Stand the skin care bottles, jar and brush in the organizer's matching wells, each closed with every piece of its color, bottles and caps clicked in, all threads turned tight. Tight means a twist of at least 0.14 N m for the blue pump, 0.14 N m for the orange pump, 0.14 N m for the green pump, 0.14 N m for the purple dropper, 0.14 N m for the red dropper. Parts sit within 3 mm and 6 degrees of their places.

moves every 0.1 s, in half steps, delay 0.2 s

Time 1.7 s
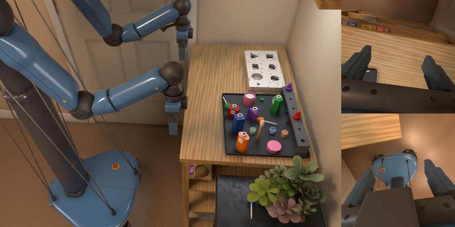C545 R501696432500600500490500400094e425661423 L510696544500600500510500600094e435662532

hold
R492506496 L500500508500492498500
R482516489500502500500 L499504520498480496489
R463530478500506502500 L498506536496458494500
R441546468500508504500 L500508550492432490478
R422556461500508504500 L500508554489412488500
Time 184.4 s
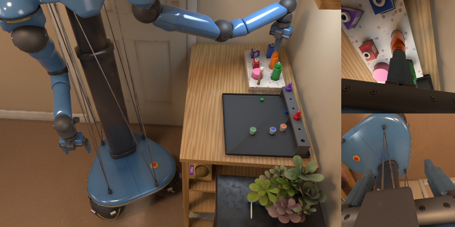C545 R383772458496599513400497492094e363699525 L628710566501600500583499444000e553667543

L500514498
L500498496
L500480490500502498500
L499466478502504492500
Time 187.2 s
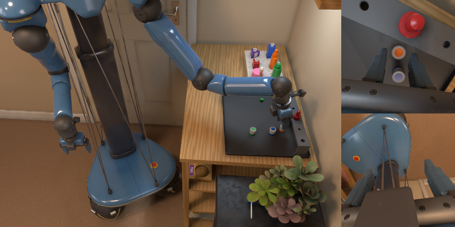C545 R383772458496599513400497492094e363699525 L616735463526597504516500401040e530695493

L498460536492488492500
L505454566489480488497
L512454597484468489500
L515458619482458491500
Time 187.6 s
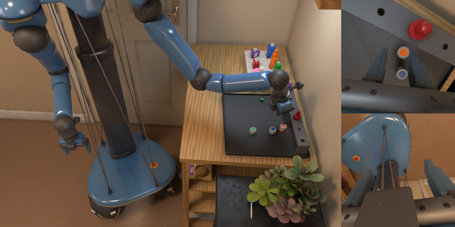C545 R383772458496599514400497492094e363699525 L616728468530595502523495403040e528697496

L517464627482450493500
L519470629480444497500
L519472631480440503495
L517472631482438507494
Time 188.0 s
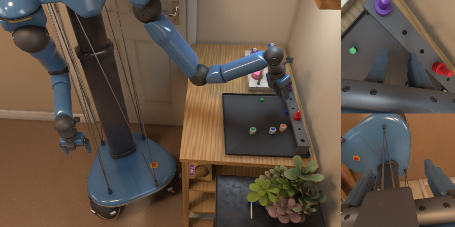C545 R383772458496599513400497492094e363699525 L619719494536593500553479418037e528700507

L515472631484436511500
L515472629483436513500
L515474629485438515500
L513476631489442520500
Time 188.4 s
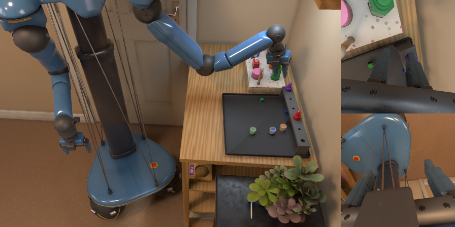C545 R383772458496599513400497492094e363699525 L624713527528596502589475462031e537693522

L511480629491448522500
L511486623491456522500
L508500600493468522500
L505514574495480518500
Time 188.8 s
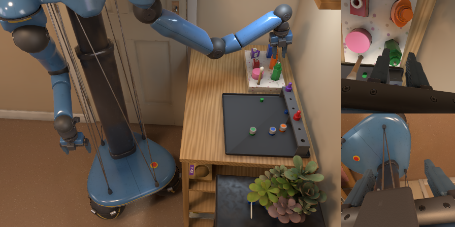C545 R383772458496599513400497492094e363699525 L627709552513599502599487499031e546683533

L502524538498490510500
L501526512500496506500
L500518500
hold
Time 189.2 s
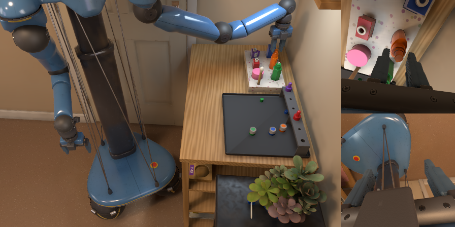C545 R383772458496599513400497492094e363699525 L628713566500600500599500513031e553669543

hold
hold
L502498500
L504496500500500500480
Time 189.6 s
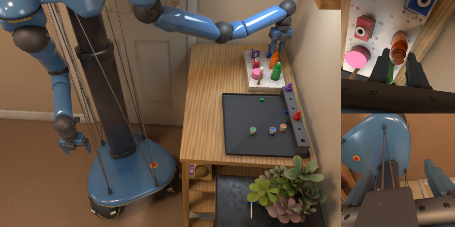C545 R383772458496599513400497492094e363699525 L628714566500600500599500513031e553669543

hold
hold
hold
hold
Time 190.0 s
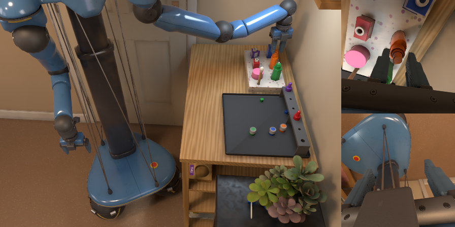C545 R383772458496599513400497492094e363699525 L628713566500600500599500513031e553668543

hold
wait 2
L500498502500502500495
L500496502
hold
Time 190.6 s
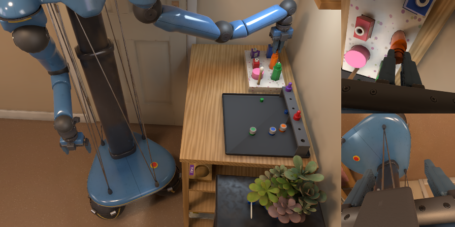C545 R383772458496599513400497492094e363699525 L628713566500600500599500513015e553668543

L500496500
hold
hold
hold
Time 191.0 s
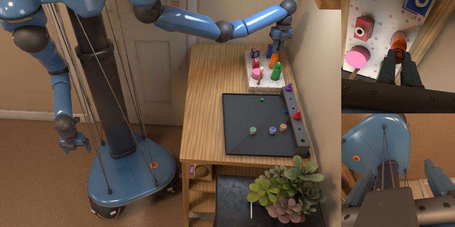C545 R383772458496599513400497492094e363699525 L628713566500600500599500512015e553668543

L498494500
L498490500500498500500
L500488500500492500500
L500490500500488500500
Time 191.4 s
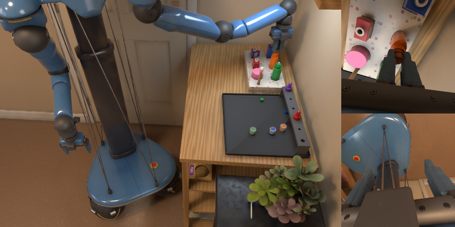C545 R383772458496599513400497492094e363699525 L628712566500600500599500512015e553668543

L498498500500492500500
L500506500
L500508500
L500508500500500500518
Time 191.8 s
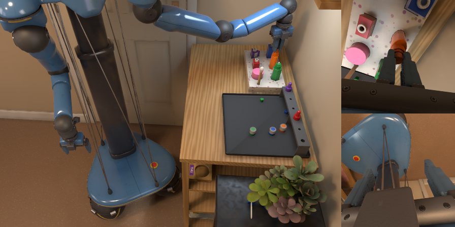C545 R383772458496599513400497492094e363699525 L628712566500600500598500518015e553668543

hold
hold
hold
hold
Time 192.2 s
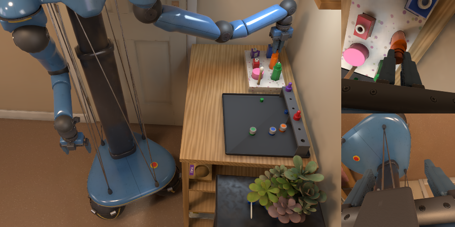C545 R383772458496599513400497492094e363699525 L628713566500600500598500519015e553668543

hold
hold
hold
hold
hold
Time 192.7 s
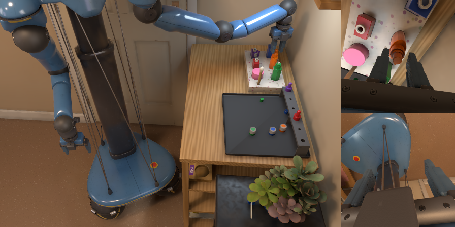C545 R383772458496599513400497492094e363699525 L628713566500600500598500518033e553668543

L500502500500498500500
L500504500500484500500
L500508500500468500500
L498514500500446500500
L498518500500428500500
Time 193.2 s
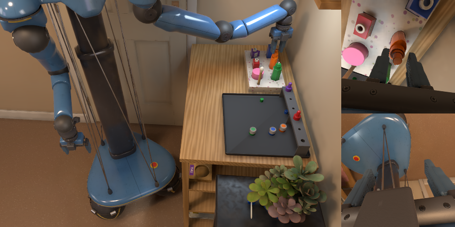C545 R383772458496599513400497492094e363699525 L628714566500600500596500527033e553668543

L500520500500420500500
L500518500500422500500
L500514500500438500500
L500512500500458500500
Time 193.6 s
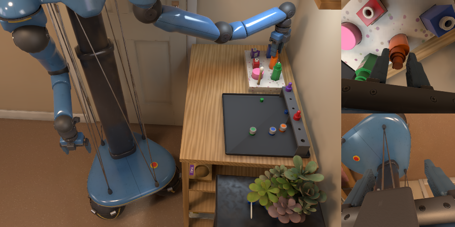C545 R383772458496599513400497492094e363699525 L628717566500600500574500568033e553669543

L500516500500480500500
L500520500
L498528500
L498536500500500502500
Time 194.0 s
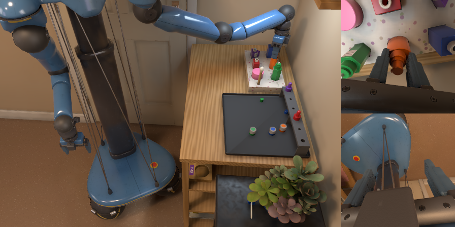C545 R383772458496599513400497492094e363699525 L628720566500600500547500588033e552669543

L500540500
L500544500
L500544500
hold
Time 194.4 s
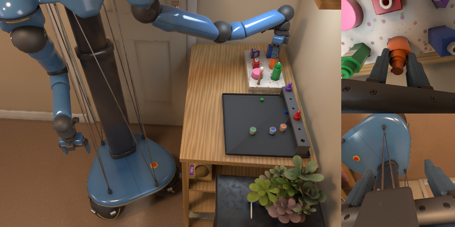C545 R382773458497599514400498492094e363699525 L628720566501600500546499589033e553669543

hold
L498532500
L498522500
L498514500
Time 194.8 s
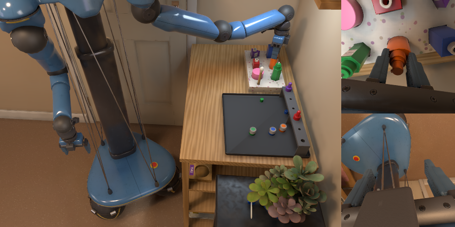C545 R382773458497599514400498492094e363699525 L628720566501600500546500589033e553668543

L498506500
L500500500
L500492500500502500506
L500484500
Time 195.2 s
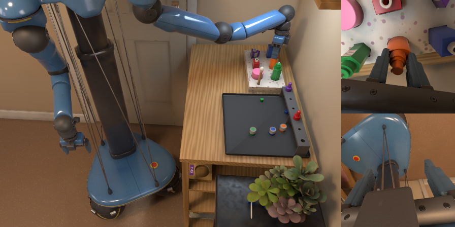C545 R383772458496599513400497492094e363699525 L628720566500600500546500589033e553669543

L498476500500500498500
L498468500
L500464498
L500458492500498496500
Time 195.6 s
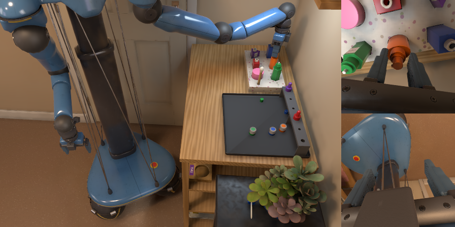C545 R383772458496599513400497492094e363699525 L628716566501600500546500589039e552670543

L499456482502496492500
L494464454503490486500
L489470421503484480500
L484480393501476476500
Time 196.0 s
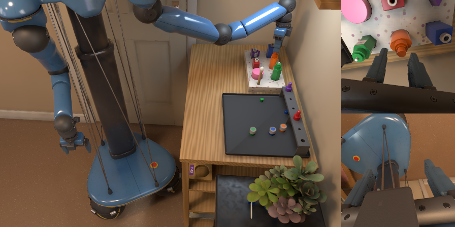C545 R383772458496599513400497492094e363699525 L628707563505600501544497590039e552671542

L481488377497468472500
L481494369491462470500
L482496367487460471500
L480498367485462475500
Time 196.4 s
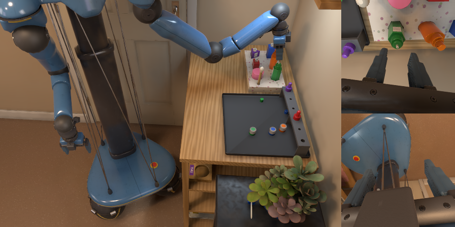C545 R383772458496599513400497492094e363699525 L624703539525597504523490597039e543686529

L478500367483464479500
L478500367483470483500
L476500367484476489500
L477506369488486499500
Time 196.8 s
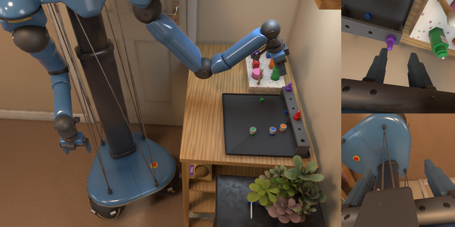C545 R383772458496599513400497492094e363699525 L619703509541591502493500600039e533697515

L477516371494496506500
L483536377498500510500
L491556392499500512500
L499574418501500512500
